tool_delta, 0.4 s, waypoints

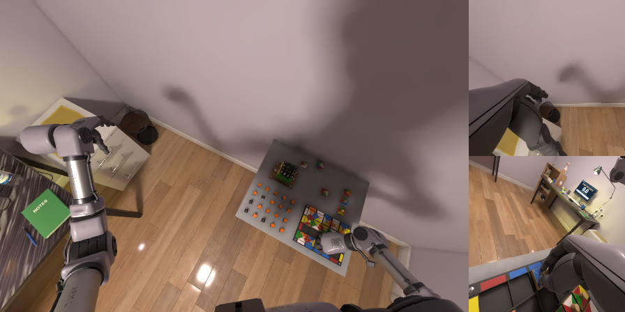R 399 908 -89, -1 100 -3, -99 -2 -17, 4, tips 15 38 124, 21 58 125, 5 56 125, -12 43 56, -28 40 51. L -481 608 313, 0 100 0, 14 0 -99, 96, tips 15 12 123, 26 -105 124, 5 -106 125, -16 -106 122, -40 -102 103. Base. Camera 946, 0 93 36, 100 0 0

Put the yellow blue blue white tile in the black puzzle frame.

R500500509500500500496t501509497i500496499m500496498r500500500l500500500 L500500500
